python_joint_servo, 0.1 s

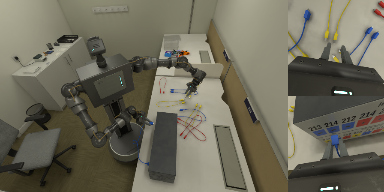R joints 45 2 -94 111 -23 -75 -96, 352 166 143, 49 53 -69, 74 -68 0, 20. L joints 66 74 -122 45 -62 49 133, 241 705 88, -16 -40 -90, -93 36 1, 32. Torso joints 810. Base. Camera 924 -139 1127, -63 31 -71, 52 85 -9
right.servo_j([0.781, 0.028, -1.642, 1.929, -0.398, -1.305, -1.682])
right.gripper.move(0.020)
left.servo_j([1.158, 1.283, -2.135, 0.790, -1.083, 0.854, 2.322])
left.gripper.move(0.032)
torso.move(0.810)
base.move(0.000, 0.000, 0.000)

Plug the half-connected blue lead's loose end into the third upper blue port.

right.servo_j([0.791, 0.025, -1.654, 1.916, -0.385, -1.292, -1.679])
right.gripper.move(0.000)
left.servo_j([1.118, 1.282, -2.106, 0.804, -1.051, 0.849, 2.350])
